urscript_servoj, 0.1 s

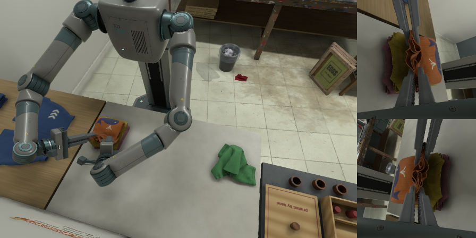R joints 70 22 -70 62 -58 106 -32, 576 -77 74, -67 47 -57, 65 0 -76, 7. L joints 69 15 -68 60 -61 104 -28, 572 6 69, -68 -46 -57, -64 0 76, 8. Torso joints 647. Base. Camera 851 440 875, -50 -15 -85, -26 97 -2
servoj([1.2140, 0.3920, -1.2219, 1.0900, -1.0143, 1.8460, -0.5524]) # right
rq_move(242) # right
servoj([1.1964, 0.2629, -1.1910, 1.0505, -1.0703, 1.8131, -0.4898]) # left
rq_move(240) # left
set_torso([0.647])
set_base([0.000, 0.000, 0.0000])

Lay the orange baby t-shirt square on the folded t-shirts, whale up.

servoj([1.2147, 0.3923, -1.2224, 1.0893, -1.0154, 1.8465, -0.5523]) # right
rq_move(246) # right
servoj([1.2000, 0.2626, -1.1981, 1.0476, -1.0647, 1.8113, -0.4925]) # left
rq_move(247) # left
set_base([0.000, 0.000, -0.0002])
